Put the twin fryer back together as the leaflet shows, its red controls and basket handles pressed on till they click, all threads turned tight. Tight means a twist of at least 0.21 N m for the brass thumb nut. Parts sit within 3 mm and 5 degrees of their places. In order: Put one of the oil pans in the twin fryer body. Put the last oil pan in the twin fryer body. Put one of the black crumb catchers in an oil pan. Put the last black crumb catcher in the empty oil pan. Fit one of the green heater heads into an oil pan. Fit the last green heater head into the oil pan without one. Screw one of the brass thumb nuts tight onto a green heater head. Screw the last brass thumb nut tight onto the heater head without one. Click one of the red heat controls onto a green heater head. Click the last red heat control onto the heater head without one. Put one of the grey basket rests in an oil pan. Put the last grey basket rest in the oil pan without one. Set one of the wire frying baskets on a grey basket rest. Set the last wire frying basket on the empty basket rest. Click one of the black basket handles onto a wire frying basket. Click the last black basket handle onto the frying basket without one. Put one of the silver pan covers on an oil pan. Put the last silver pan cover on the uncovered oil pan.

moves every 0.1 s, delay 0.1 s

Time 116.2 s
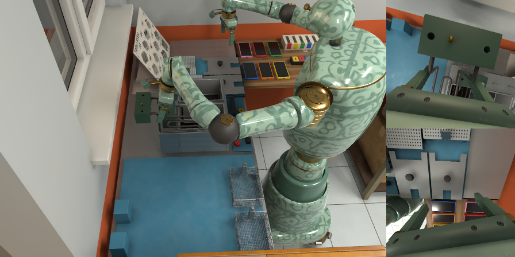C548 R546761640501600500470501595110e616716624 L470733482469595499496500600088e525691420

L516492554
L517493554
L517495554
L517497553
L516498552
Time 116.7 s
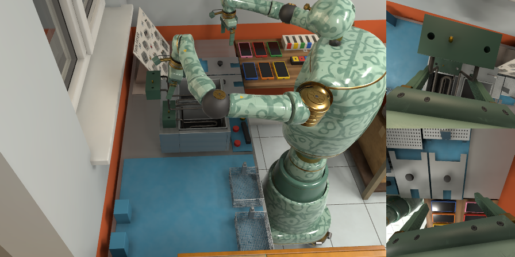C548 R546761640501600500470501595110e616716624 L478731511470595499496500600088e520687441

L515499546501500502500
L513501537
L509502525
L506503518
L506507520
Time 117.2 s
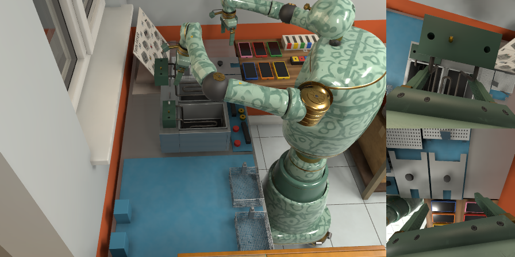C548 R546761640501600500470501595110e616716624 L484733530469595499496500600088e521686460

L508511524
L508512524
L507512521
L506511517
L505512514
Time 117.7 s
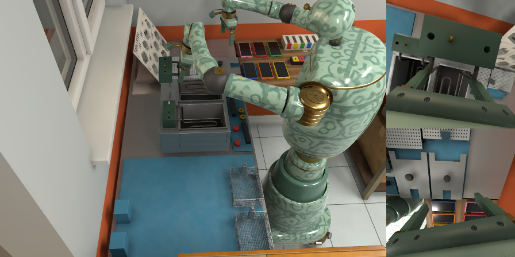C548 R546761640501600500470501595110e616716624 L487739542469595499496499600088e523689471

L505519515
L505525515
L504524510
L502516504
L501507500
